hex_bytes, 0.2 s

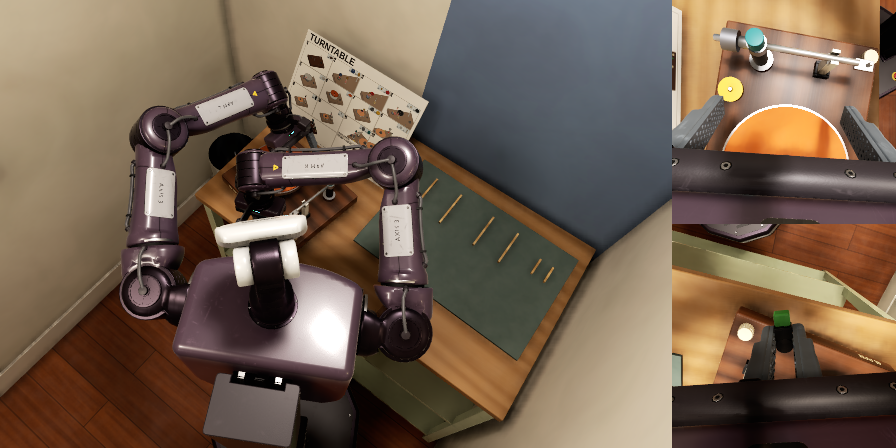R -116 1130 593, 0 100 0, -95 0 30, 15. L -30 1124 776, 35 88 -31, -66 0 -75, 110. Base. Camera 1293, 5 88 47, 100 -6 0

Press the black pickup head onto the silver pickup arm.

80480C801800800800EE57F88047FD80080080000085D97E6B1
